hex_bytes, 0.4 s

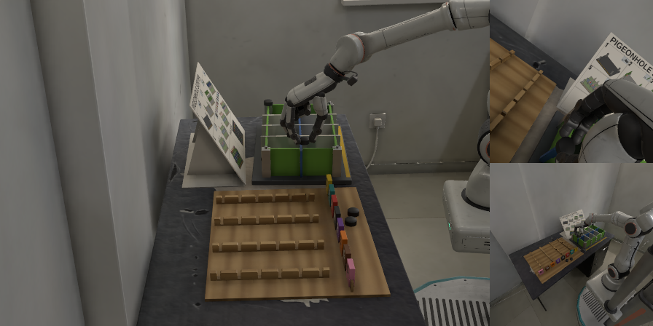R 149 790 1812, -2 100 -1, -100 -2 3, 23, tips 22 43 176, 34 87 178, 9 88 178, -14 61 79, -31 60 72. Base. Camera 941, -1 43 90, 100 3 0

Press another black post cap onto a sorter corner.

34C6AB7BF7FC805816F0C800800800800800800800800800800800800800800800800800800
